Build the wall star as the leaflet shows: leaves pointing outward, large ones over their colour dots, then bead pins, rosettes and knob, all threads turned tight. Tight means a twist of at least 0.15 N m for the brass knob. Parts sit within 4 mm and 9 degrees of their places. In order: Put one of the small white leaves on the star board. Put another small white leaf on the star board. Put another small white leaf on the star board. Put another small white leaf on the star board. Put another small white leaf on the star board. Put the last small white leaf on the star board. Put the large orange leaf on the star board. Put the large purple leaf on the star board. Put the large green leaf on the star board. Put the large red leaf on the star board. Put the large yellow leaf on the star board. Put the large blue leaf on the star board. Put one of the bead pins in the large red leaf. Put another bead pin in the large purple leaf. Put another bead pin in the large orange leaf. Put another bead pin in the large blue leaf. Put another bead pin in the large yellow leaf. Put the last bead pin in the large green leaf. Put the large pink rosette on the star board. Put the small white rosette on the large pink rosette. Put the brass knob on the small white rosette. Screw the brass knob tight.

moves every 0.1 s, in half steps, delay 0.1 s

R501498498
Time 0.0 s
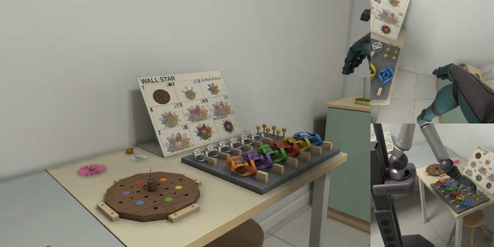C514 R645521501500600500472500596096t515488623i521606624m504606625r487607622l472604602e638395431

B500504505
B501514516
B503529532
B504543548
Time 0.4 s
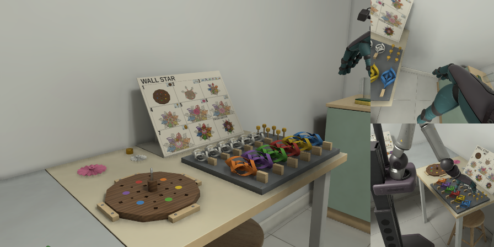C514 R639521500500600500470500595096t515488623i521606624m504606625r487607622l472604602e635395431

B504553561
B503560569
B503564572
B503563572
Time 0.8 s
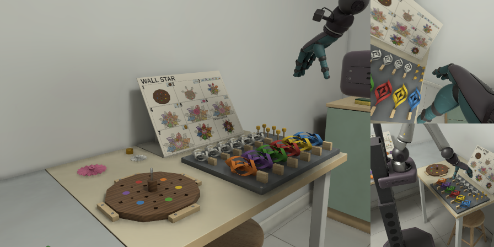C514 R596521491500600500453500588096t515488623i521606624m504606625r487607622l472604602e607395423

B503558567
B503551558
B503540546
B502527531
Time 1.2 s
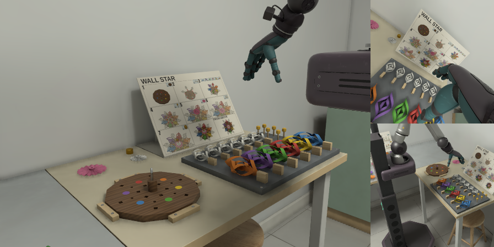C514 R551520472501600500437500577096t515488623i521606624m504606625r487607622l472604602e572395405

B501512515
hold
R505500503
hold
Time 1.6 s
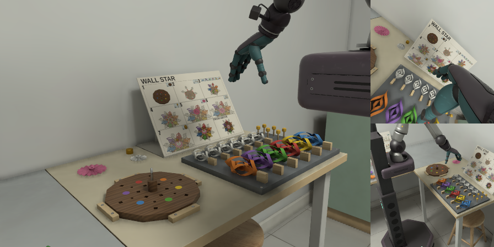C514 R546521469500600500435500576096t515488623i521606624m504606625r487607622l472604602e568395403

hold
hold
hold
hold
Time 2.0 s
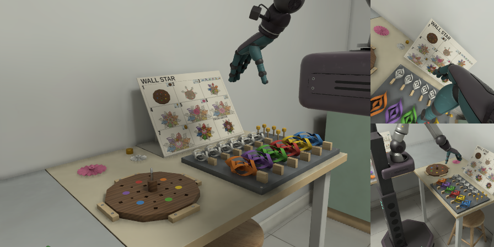C514 R546521469500600500435500576096t515488623i521606624m504606625r487607622l472604602e568395403

hold
Rr500499500
Ri501500500m501500500r500482501l500495503
Ri502500500r501452490l503467506
Ri502500500m502500500r502438461l507440489
Rr502456449l507443460
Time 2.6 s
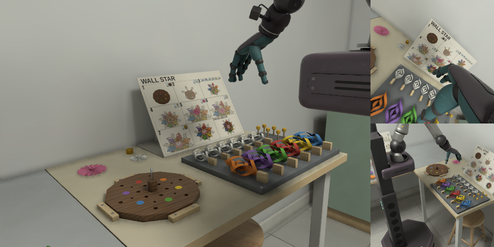C514 R546521469500600500435500576096t515488623i522605624m505606625r488584622l473594607e568395403

Rl502471455
Rr501498481l501495470
Rl501501489
Rt500504501i501494501m500495500r500500495l501500496
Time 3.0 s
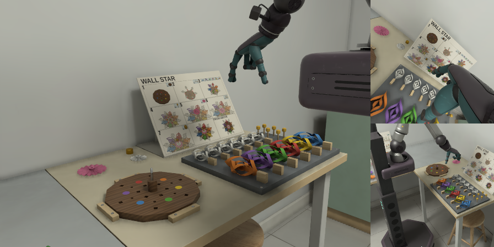C514 R546521469500600500435500576096t515488623i523606624m506606625r490540569l478539563e568395403

R498504499500494500500t500512501i501485501m500488500
R493514496500484500500i500486501m500488500r500500499
R477538492500458500500t500513500i500489500m500488500
R461564489500432500500t500512500i500489500m500488500
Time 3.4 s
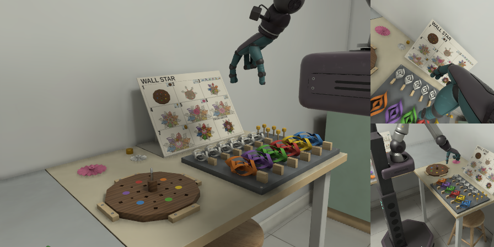C514 R545521469500600500433500574081t515498624i524592626m506596625r490540566l479539560e568395404

R443588486500404500500t500513500i500489500m500488500
R435606484500386500500t500513500i500489500m500488500
R427614480499376502500t500512500i500488500m500488500
R427618480499372502500t500510500i500488500m500488500
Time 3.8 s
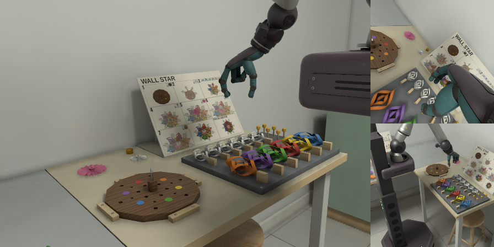C514 R538533468501600500408501539053t515513624i524579626m506581625r490540566l479539560e562404418

R427620478499372502500t500509500i500494500m500489500
R429620478499374502500t500508500i500495500m500495500
R437622479498390501500t500503500m500496500
R451620483498410501500i500499500m500499500
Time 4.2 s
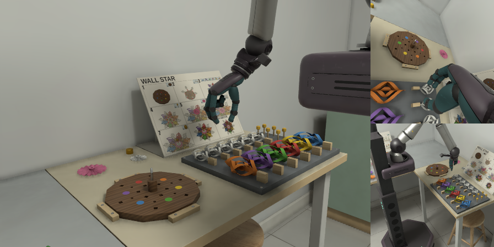C514 R526551465500600500404500472029t515524624i524569626m506568625r490540566l479539560e552422434

R467600489500440500500t500504499i500497499m500496499r500500499l500500499
R483572493501466502500t500502500i500499500m500499500r500501500
R493540496t500504499i500497499m500498499r500500499
Rt500499500i500501500m500501500r500500501
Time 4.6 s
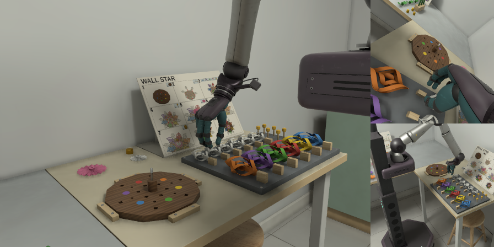C514 R519568463501600500422500437022t515528624i524565625m506565625r490540566l479539559e543440441

hold
hold
hold
hold
Rr500500499
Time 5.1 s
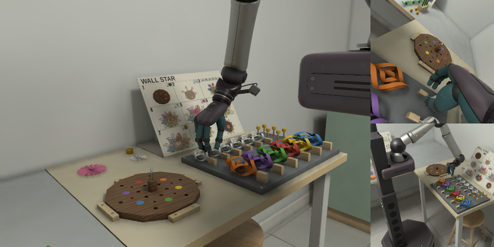C514 R519570463500600500424500435024t515527624i524566625m506566625r490540566l479539559e543442441

R504498499
hold
Rl500500501
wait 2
R501502498
R501506496
R501518496
R501530496t500504500i500496500m500496500
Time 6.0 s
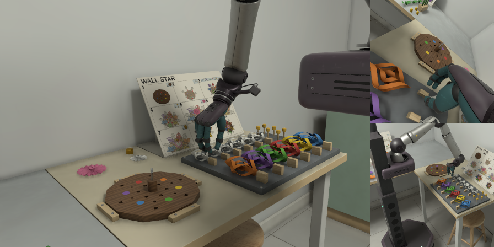C514 R519571463500600500424500435024t515527624i524566625m506566625r490540566l479539560e543442442

R501538498
R501540498i500495500m500496500
R502534499t500503500i500495500m500496500
R502522499i500495500m500496500
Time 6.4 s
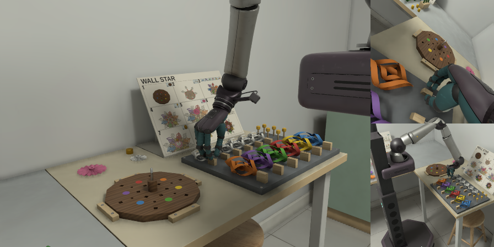C514 R519576462500600500424500435016t515531624i524562625m506562625r490540566l479539560e542446443

R502512499t500503500i500495500m500496500
Rt500503500i500495500m500496500
Rt500499500i500499500m500496500
Rt500502499i499498499m500499499l500500499
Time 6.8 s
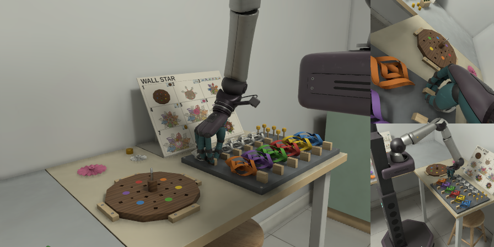C514 R519578462500600500424500435010t515533624i524557626m506558625r490540566l479539560e542448444

Rt501508497i499496498m500498498r500501498l500500498
R502498499t501514496i498494498m500496498r500500497l501500497
R502490499t501514496m500495498r500500497
R502476499t501512497i499493498r500500497l501501497
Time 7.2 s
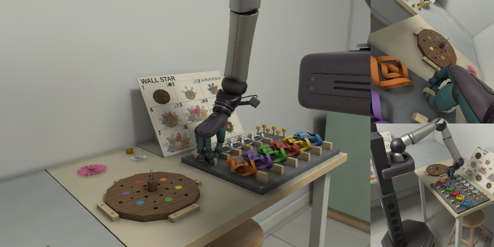C514 R519578462500600500424500435008t515535623i523557626m506558625r490540563l479539557e542448444

R499446498i499492497m499494497r500500497e506456486
R497418497r500500497l501501498e507434475
R483400491500506500500r500500497l500500498e505418461
R463400482500512500500e498418451
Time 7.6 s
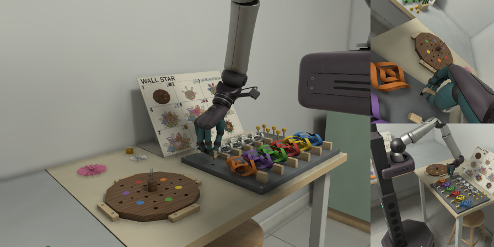C514 R519570462500600500424500435008t515534624i524556625m506557625r490540560l479540555e543443442

R426422468499524498500t501512496r500501497l500500498e484434446
R393450455499536498500
R366476444500544500500
R352490438500550500500r499501499l500501499
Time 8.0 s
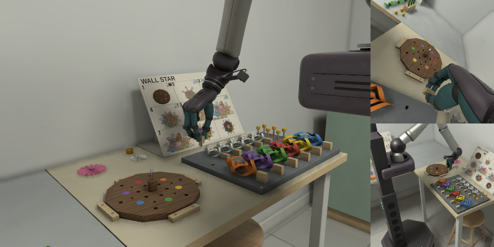C514 R507559458501600500416500446007t515534624i524556625m506557625r491541557l479540552e541432434

R349498437500552500500
R354504437501550502500
R378524447501542502500r500501499l500501499
R406546457501534502500
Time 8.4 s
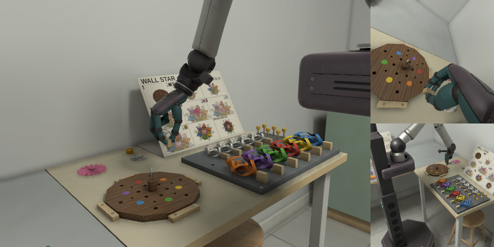C514 R484559449501600500405500470007t515534624i524556625m505557625r490542557l478541552e533430426

R442568474
R469578488
R488568495
R498550499501502502500
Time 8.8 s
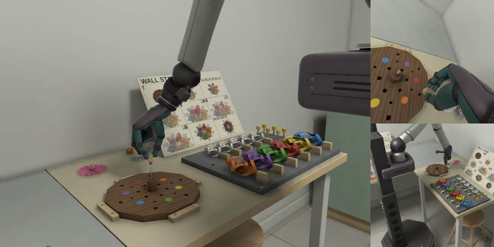C514 R474569444500600500402500481007t515534624i524556625m505557625r490542556l478542551e527437425

R502528499
hold
hold
hold
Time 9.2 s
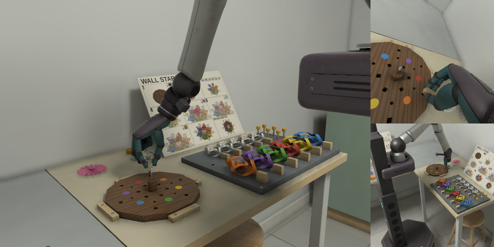C514 R474574444500600500402500482007t515534624i524556625m505557625r490542556l478542551e526442427

hold
R502498499500502500500
hold
R503498497500504500500
hold
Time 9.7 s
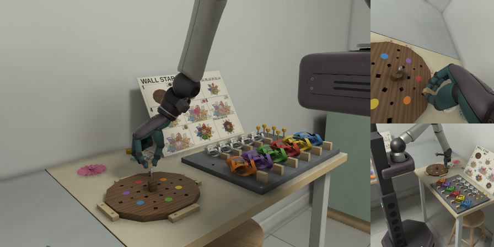C514 R474574444500600500402500482007t515534624i524556625m505557625r490542556l478542551e526442427

R504500499
R502504499
R502510499
R502516499
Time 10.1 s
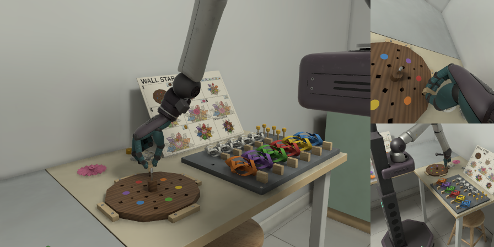C514 R474574444500600500401500484007t515534624i524556625m505557625r490542556l478542551e526442427

R502520499
R502522501
R502518501
R502512499
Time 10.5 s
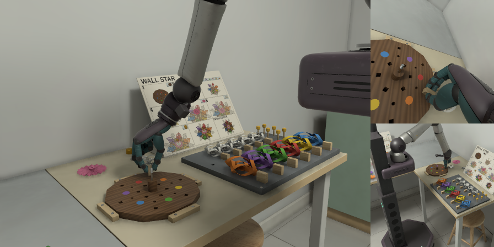C514 R474577444500600500401500484007t515534624i524556625m505557625r490542556l478542551e526444428

hold
hold
R504500499
hold
hold
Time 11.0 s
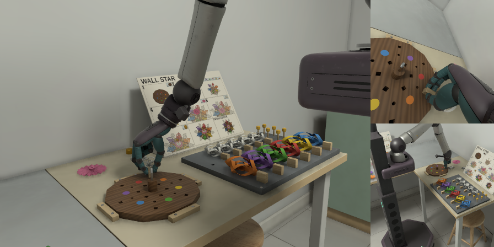C514 R474579444500600500401500484007t515534624i524556625m505557625r490542556l478542551e525446428

Rt501509497i499495498m500496498
R502498499t500503499i500498499m500499499
Rt500499500i500501500m500501500
R502496499t500497500i500503500m500503500
R502488499t500495500i500505500m500505500
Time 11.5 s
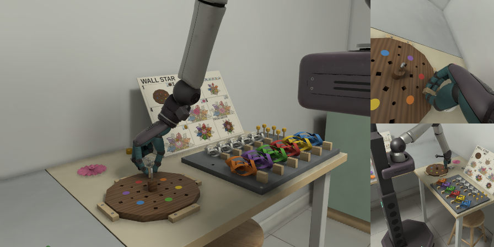C514 R474579444500600500401500484010t515533624i524558625m506559625r490542556l478542551e525446428

R502476501t500493500i500509500m500507500r500500503l501498502
R504448501t500496500i500507500r500499504l501497503
R507422502r500498507l500499503
R524412510500494500500m501501500r500500504l500499506
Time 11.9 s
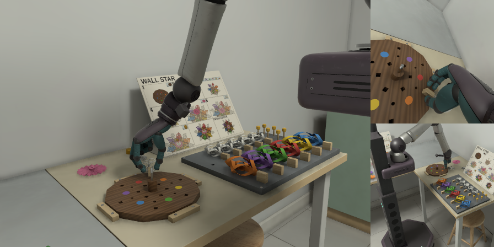C514 R474574444500600500401500484024t515527624i524566625m506566625r490542559l479539553e526441427

R546420520500488500500r500500504
R580444539499478498500r500500502
R610468555499470498500t500500501r500500502l501500502e547478532
R635486566499464498500r500500502
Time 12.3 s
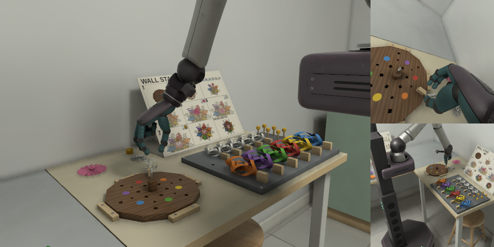C514 R479563447500600500402500479024t515527624i524567625m507566625r490541564l478539558e530433425

R647496571500460500500l500500501
R653498571498458501500r500499501
R655500572498458501500
R653502571498458501500
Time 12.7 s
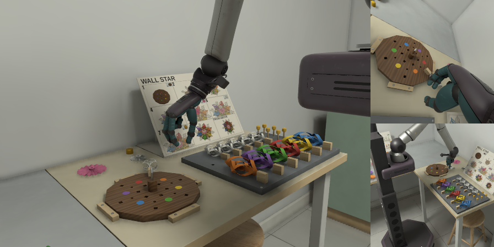C514 R500562457500600501409500460024t515527625i524567625m507566625r490541566l479539560e538433433

R646506569499460498500
R626522558499466498500
R600538547499474498500
R565544529500482500500
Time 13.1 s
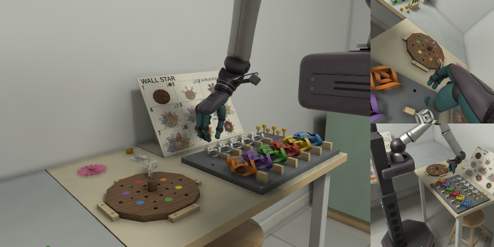C514 R522563468500600500419500441024t515527625i524567625m507566625r490540566l478539560e545437441

R536538516500490500500
R516524506
hold
R502504499
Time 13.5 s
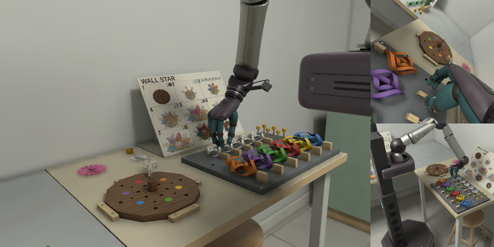C514 R530569472500600500424500435024t515527625i524567625m507566625r490540566l478539560e548444445

hold
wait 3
R501502498
R501506498e506506507
R499518498
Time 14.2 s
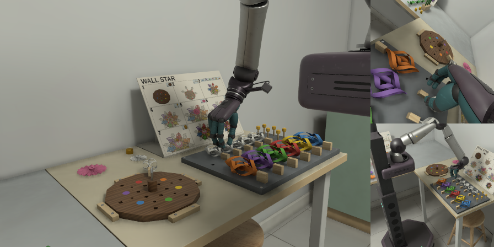C514 R530570472500600500424500435024t515527625i524567625m507566625r490540566l478539560e548444446

R500530500t500506500i500495500m500496501
R500540500
R502542499t500506500i500495500m500495500
R501536498t500505500i500495500m500494500
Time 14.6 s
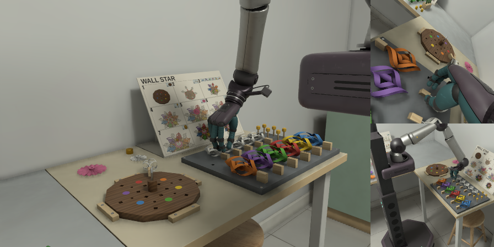C514 R530574472500600500424500435017t515531625i524563625m507563626r490540566l478539560e548447447

R502524499t500505500i500495500m500494500
Rt500505500i500495500m500495500
Rt501504499i499499500m500498499
Rt501510497i499497499m499496498r500500499l501500498
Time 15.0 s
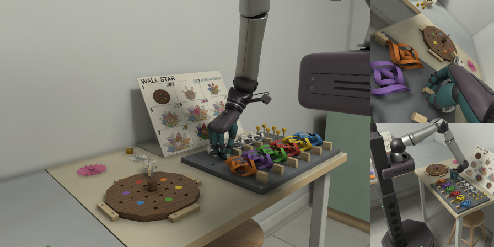C514 R530578472500600500424500435009t515534625i524559626m507558626r490540566l478539560e548451448

Rt502515494i498495497m499494496r500500497
Rt502515494i499493497m499493496l501501497
R499498498t501516494i499492497m500492496r500500497
R499490498t501515495m500492497r500500497l501500497
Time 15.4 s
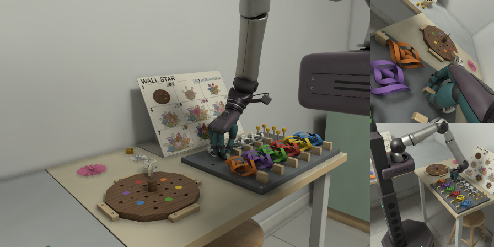C514 R530579472500600500424500435007t515536624i523559625m506558625r490540563l479539558e548451449

R501478498r500500497l500500498
R501448498r500500497l500500498
R499420496r500500497l500500498
R486400489500498500500
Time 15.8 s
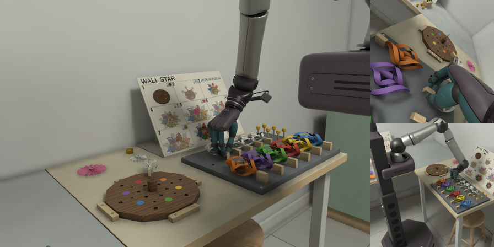C514 R530576472500600500424500435007t515536624i524558625m507558626r490540560l479540555e548449448

R468398478500494500500r500501498l500501498
R436420461500486500500e473440452
R404448443500480500500e458462450
R378474428498476501500r499501499l500501499e443484450
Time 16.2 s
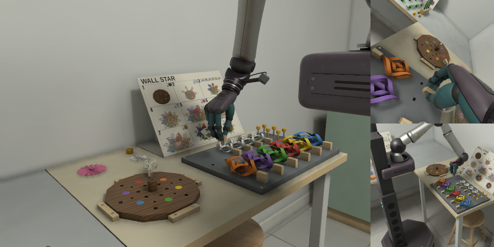C514 R526561470500600501426500433007t515536624i524558625m507558626r490541558l479540552e546437441

R365488419498472501500e433498449
R360496417500470500500e430508448
R360498415500470500500r500501499l500501499
R358498415500470500500
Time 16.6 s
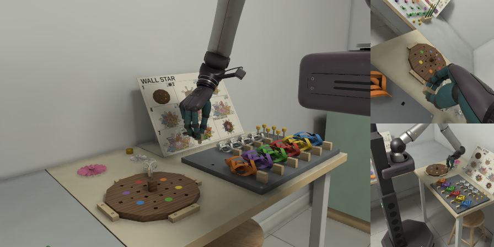C514 R506558459500600500436500423007t515536624i524558625m507558626r490542557l478541551e537435433

R360498415500470500500
R357498413500470500500
R359500413501472502500
R360500415501472502500e439548451
